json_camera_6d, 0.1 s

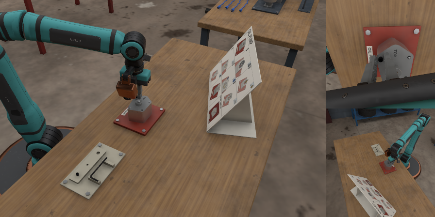R -108 -55 1164, -2 75 66, 96 20 -20, 17. Camera 815, 1 -75 -66
{"arm": {"position": [-0.108, -0.055, 1.164], "rotation": [0.283, -0.632, 0.721, 0.959, 0.200, -0.202], "gripper": 0.017}}

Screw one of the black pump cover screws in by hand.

{"arm": {"position": [-0.109, -0.055, 1.164], "rotation": [-0.375, -0.621, 0.688, 0.927, -0.237, 0.292], "gripper": 0.017}}
